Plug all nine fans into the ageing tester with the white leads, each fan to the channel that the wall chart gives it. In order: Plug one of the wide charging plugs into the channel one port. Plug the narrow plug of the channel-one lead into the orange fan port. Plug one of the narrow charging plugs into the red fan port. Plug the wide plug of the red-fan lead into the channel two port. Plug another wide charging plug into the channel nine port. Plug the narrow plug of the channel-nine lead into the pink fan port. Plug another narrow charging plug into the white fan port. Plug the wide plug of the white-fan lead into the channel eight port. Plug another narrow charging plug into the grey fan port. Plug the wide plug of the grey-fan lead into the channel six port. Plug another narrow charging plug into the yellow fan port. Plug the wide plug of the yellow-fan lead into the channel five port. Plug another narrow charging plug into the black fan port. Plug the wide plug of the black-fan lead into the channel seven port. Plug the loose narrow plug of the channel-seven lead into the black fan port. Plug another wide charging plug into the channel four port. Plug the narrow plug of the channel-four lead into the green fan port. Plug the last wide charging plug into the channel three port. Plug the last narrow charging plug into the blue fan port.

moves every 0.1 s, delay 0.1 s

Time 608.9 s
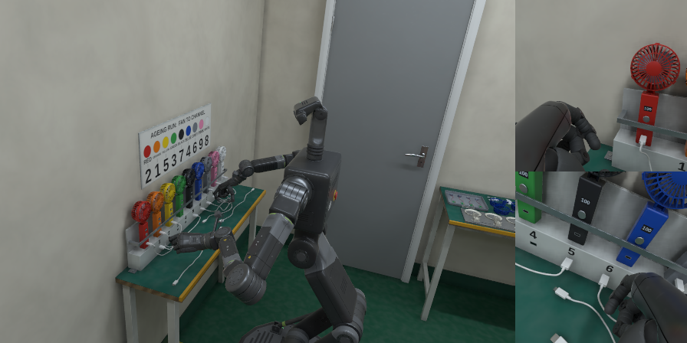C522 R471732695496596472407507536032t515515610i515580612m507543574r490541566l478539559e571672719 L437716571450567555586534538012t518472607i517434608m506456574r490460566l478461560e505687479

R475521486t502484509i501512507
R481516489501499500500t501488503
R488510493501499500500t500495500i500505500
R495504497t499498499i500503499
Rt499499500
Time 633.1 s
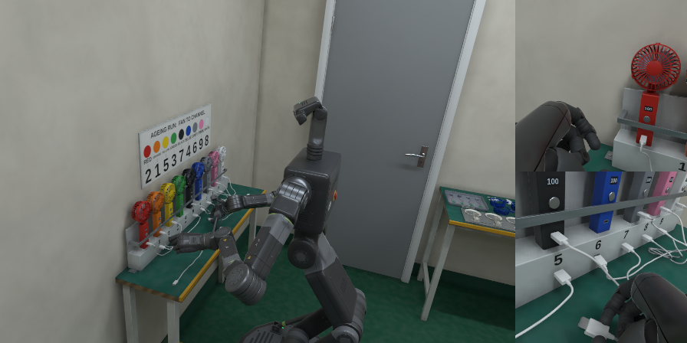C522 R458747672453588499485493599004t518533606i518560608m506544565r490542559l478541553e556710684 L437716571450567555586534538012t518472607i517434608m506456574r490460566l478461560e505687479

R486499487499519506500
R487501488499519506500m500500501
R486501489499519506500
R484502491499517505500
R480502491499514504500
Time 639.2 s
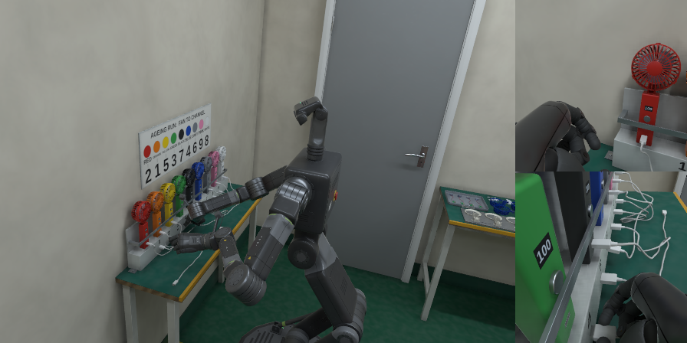C522 R429749666446581525547504588003t513534606i518560609m506545563r489543556l478542551e514690656 L437716571450566555586534538012t518472607i517434608m506456574r490460566l478461560e505687479

hold
R495498504
R494498504501500500500
R493498504e492491495
R492498505502500500500e492490494
R494498504e494493495
hold
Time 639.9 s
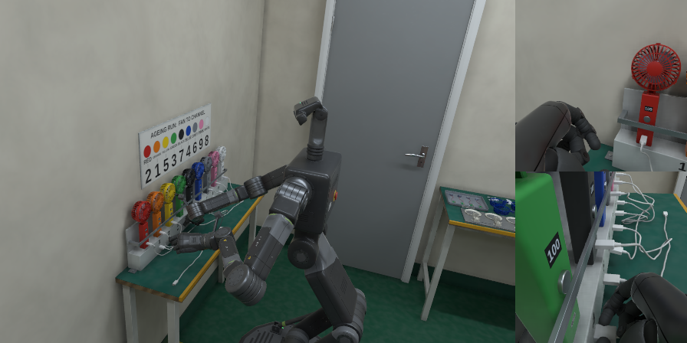C522 R428749666447581526547503588003t513534606i518560609m506545563r489543556l478542551e512688655 L437716571450566555586534538012t518472607i517434608m506456574r490460566l478461560e505687479

hold
hold
R498498503501498500500
R500499502502497500500
R502499501503496500500
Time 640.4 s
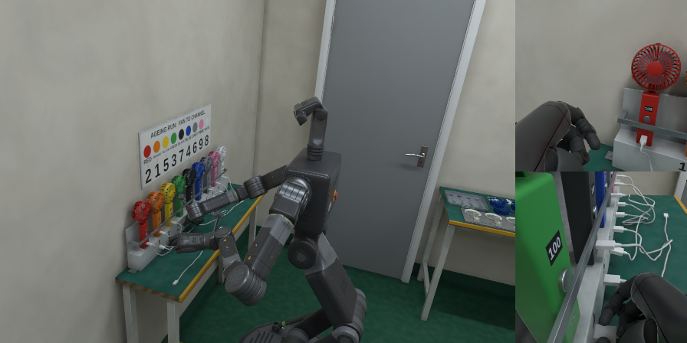C522 R428749666446580526546502589003t513534606i518560609m506545563r489543556l478542551e512688656 L437716571450566555586534538012t518472607i517434608m506456574r490460566l478461560e505687479

R504499501502496499500
hold
R502499501t505516492i503482489m500500499r500501499
R501499501t505516491
Rt505518489i504481487
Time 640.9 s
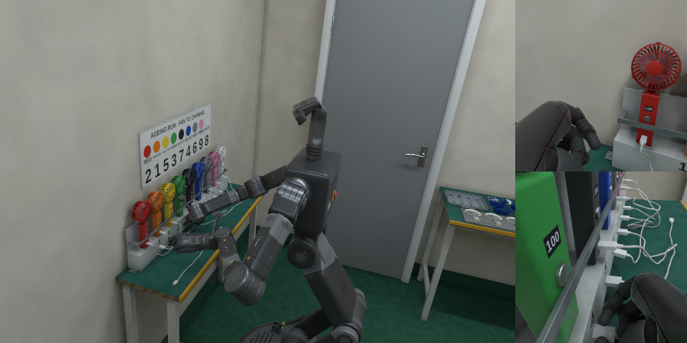C522 R429749666446580526542499591004t515533606i519559609m506545563r489543556l478542551e513689658 L436716571450567555586534538012t518472607i517434608m506456574r490460566l478461560e505687479

Rt504515492i502484490
Rt504510495i502488493r500500499l500501500
Rt504511495
Rt503513493i501486491l501500500
Rt504515492i502484490r500500501
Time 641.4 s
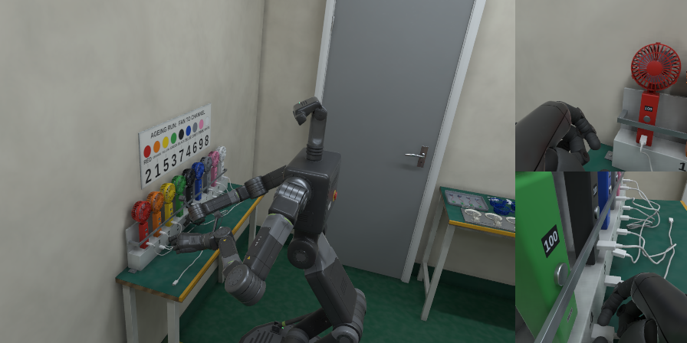C522 R429749666446580526542499591004t515533607i519559609m506545562r490544555l478542550e513689658 L437716571450567555586534538012t518472607i517434608m506456574r490460566l478461560e505687479

Ri502485490m500500501l500499501
Rt503509496i501491494m500499504r500498502l501499503
Rt503500499i500501497m500499509r500498506l501498507
Rt502495500i499507498m500501508l501498507
Rt502494501i499507499m500500506r500499504
Rt501494501i498506500m500499504r500500502l501499503
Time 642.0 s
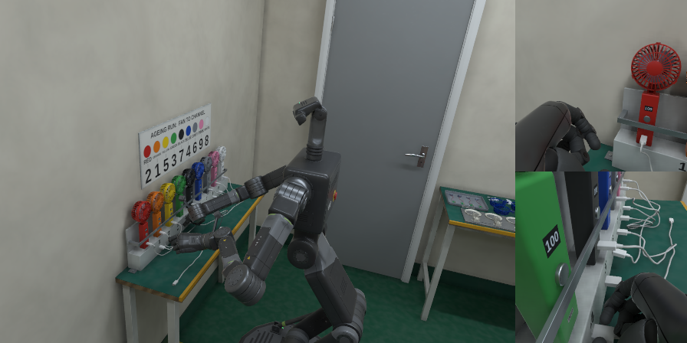C522 R429749667446580526542499591008t517530606i519563607m506545571r490541562l478539557e513689658 L436716571450567555586534538012t518472607i517434608m506456574r490460566l478461560e505687479

Rt500498500i499502501m500499503r500500502l500500502
Rt500500499r500500502l500500501
R503499500i500499500r500500502
R508496498500497500500t500501500
R515493496500495500500r500499501
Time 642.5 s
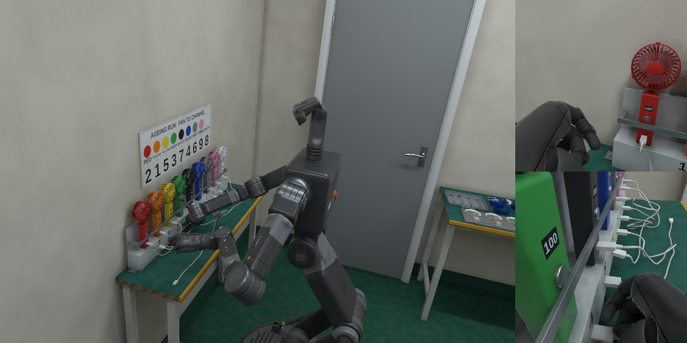C522 R429748666446580526542499591013t517527606i517566608m506544574r490541565l478539559e513689658 L436716571450567555586534538012t518472607i517434608m506456574r490460566l478461560e505687479

R523490494499493500500r500499501
R527488492499490500500
R527487493499486499500e520503537
R527487492499484497500e519499536
R527486492500482496500e519497535
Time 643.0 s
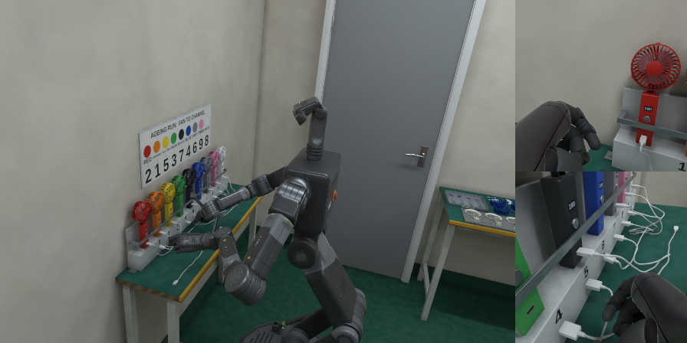C522 R441743662443581515526500597012t518528607i517566608m506544574r490540566l478539559e522693674 L437716571450567555586534538012t518472607i517434608m506456574r490460566l478461560e505687479

R525486490500480497500e519496532
R522487487500480497500e516494527
R517488484500480496500e511493520
R511490483501481496500e506492514
R507492482502481496500e502491511
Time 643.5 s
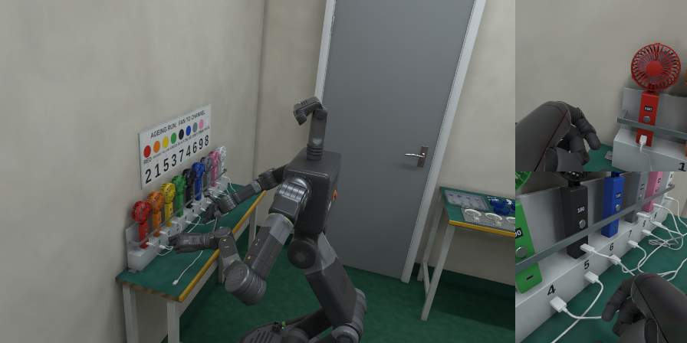C522 R451737655446584497492499600012t518528607i517566608m506544574r490540566l478539559e530690688 L437716571450567555586534538012t518472607i517434608m506456574r490460566l478461560e505687479

R503494480503480496500
R501495480503480495500
R500494478503481495500
R499494477503481496500
R499494476503481496500e492490501
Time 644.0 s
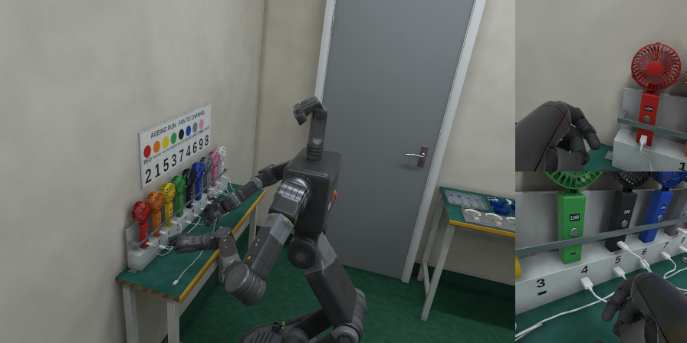C522 R453734644456589485459496591012t518528607i517566608m506544574r490540566l478539559e530686692 L437716571450567555586534538012t518472607i517434608m506456574r490460566l478461560e505687479

R498494476502480496500e491488501
R498494476503480495500
R499495477503481495500
R499495477503481496500
R498494477502481496500
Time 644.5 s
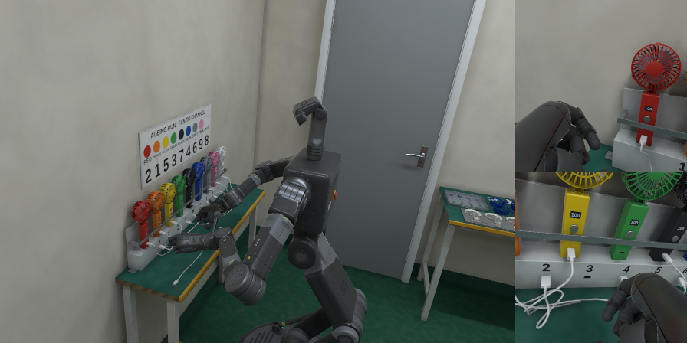C522 R452732631470593477431496572012t518528607i517566608m506544574r490540566l478539559e525682691 L437716571450567555586534538012t518472607i517434608m506456574r490460566l478461560e505687479

R498494476502480496500e489487496
R499495477503481496500
R499495477503482496500
R499495479502484496500
R499496485502488497500
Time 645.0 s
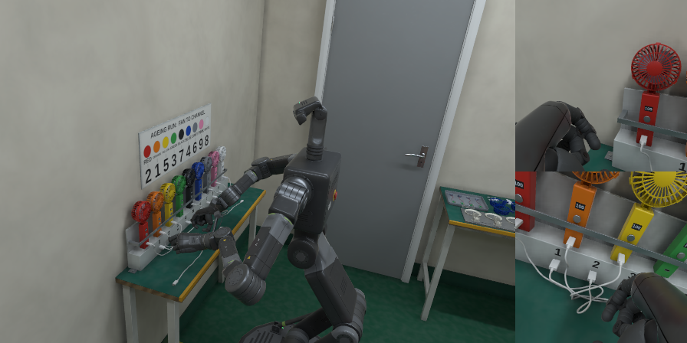C522 R451730619485595474411498546012t518528607i517566608m506544574r490540566l478539559e520676689 L437716571450567555586534538012t518472607i517434608m506456574r490460566l478461560e505687479

R500497492501492498500
hold
R501498500
hold
hold
hold
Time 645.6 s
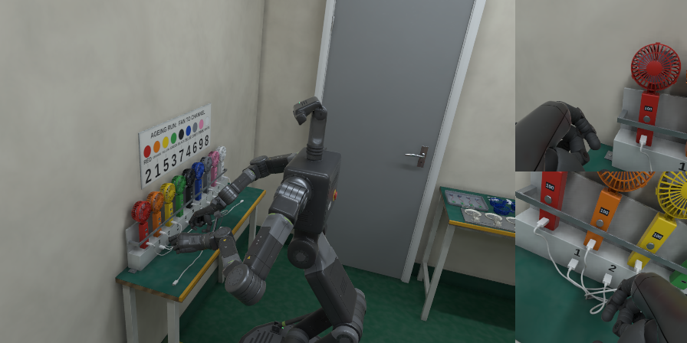C522 R451729615490596474407500537012t518528607i517566608m506544574r490540566l478539559e518674688 L437716571450567555586534538012t518472607i517434608m506456574r490460566l478461560e505687479

B500504500
B499513501
B498525503
B497536504
B497545504
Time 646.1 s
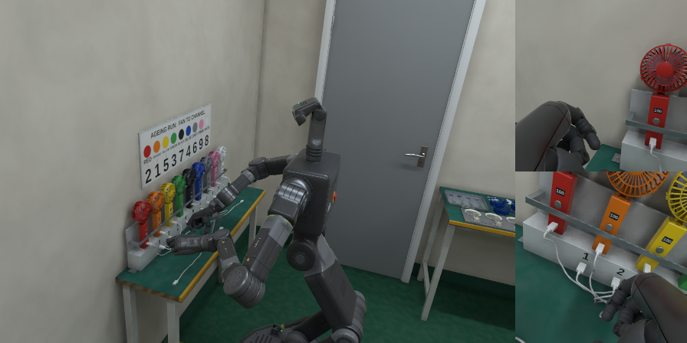C522 R449729609490596474407500536012t518528607i517566608m506544574r490540566l478539559e516674682 L435716564449567554586534538012t518472607i517434608m506456574r490460566l478461560e504687474

B496552504
B496554505
B496553505
B496549505
B497543504
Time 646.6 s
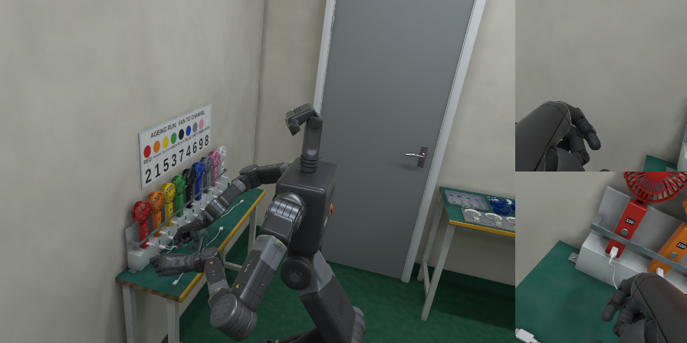C522 R441729578491596474406500535012t518528607i517566608m506544574r490540566l478539559e507674655 L427716533448567554585534540012t518472607i517434608m506456574r490460566l478461560e498687446

B498535504
B498524503
B499513501
hold
hold
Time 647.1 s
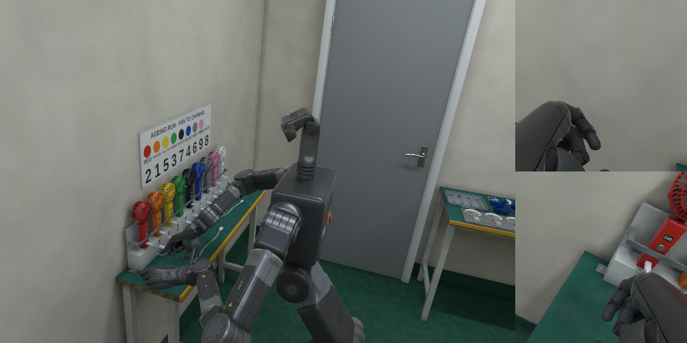C522 R437729563491596474406500534012t518528607i517566608m506544574r490540566l478539559e502674639 L423716519448566554585534540012t518472607i517434608m506456574r490460566l478461560e495688430

hold
hold
hold
hold
hold
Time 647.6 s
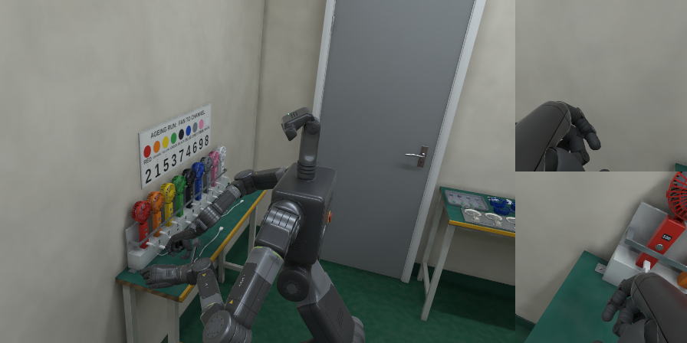C522 R437729564491596474406500534012t518528607i517566608m506544574r490540566l478539559e501674639 L423716519448567553585534540012t518472607i517434608m506456574r490460566l478461560e495687430

hold
hold
hold
hold
R501503501t500501499i500498499
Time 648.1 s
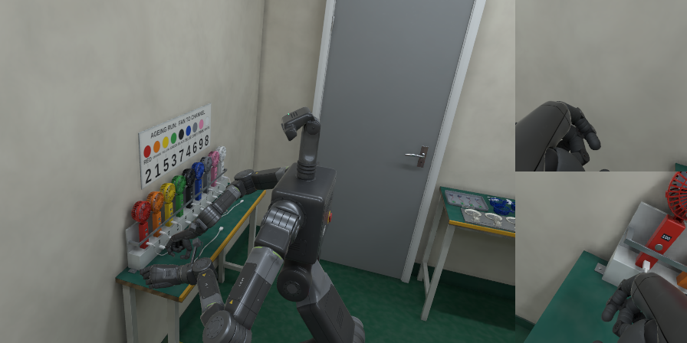C522 R437729564491596474406500534012t518528607i517566608m506544574r490540566l478539559e501674639 L424716519448567553585534540012t518472607i517434608m506456574r490460566l478461560e495687430

R502509503t500506498i501495498m500500498r500500499l501500499
R503519506500501500500t500502499i500499499m499500500r500500501l501500500
R503527507500502500500t501505498i501495498m500500498r500500498l500500499
R504531508t500499501i500500501m500500501r500500501l500500501
R504531508500501500500t500502499i500496499m500500498r500500498l500500499e507513499
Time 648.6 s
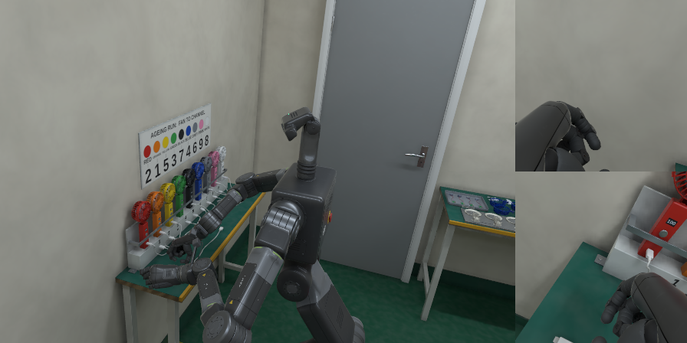C522 R438738566491596474407500535005t518533605i518562606m506543573r490540565l479539559e503678639 L424716519448567553585534540012t518472607i517434608m506456574r490460566l478461560e495687430

R503524506t499497502i499503502m500500501r500500501l500500501e505509499
R502515504500501501500m500500501e503506499
R501506502t500497501
hold
hold
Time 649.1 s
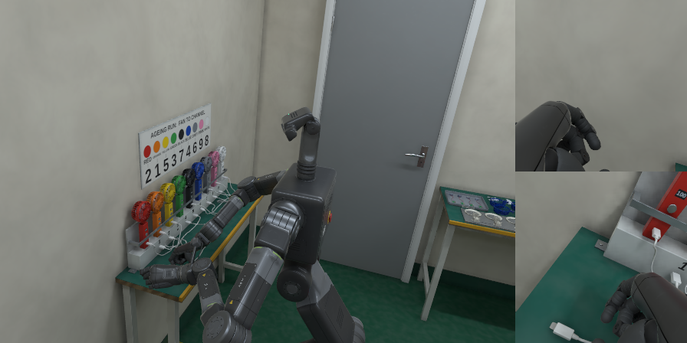C522 R438747568490596475407500537009t518530606i518564608m506543574r490540566l478539560e506683638 L424716519448567553585534540012t518472607i517434608m506456574r490460566l478461560e495687430

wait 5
R500501498498500501500
R500503496495500502500
R498508492491501503500
R497511490489501504500
R497513489488500505500
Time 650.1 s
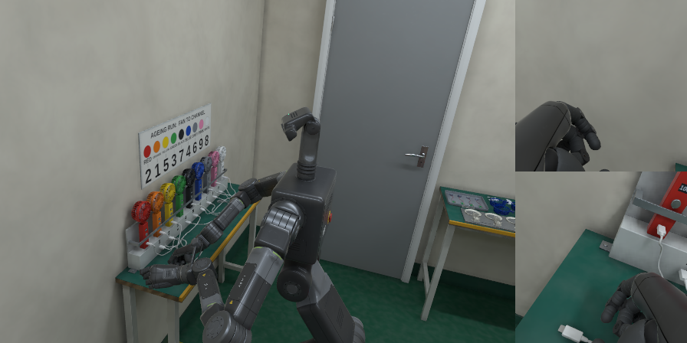C522 R437749565487593467407500537009t518530606i518564608m506543574r490540566l478539560e507685638 L424716519448567553585534540012t518472607i517434608m506456574r490460566l478461560e495687430

R497512491489500505500
R498510494493500503500
R499508496
R499507497499500501500
R499508498
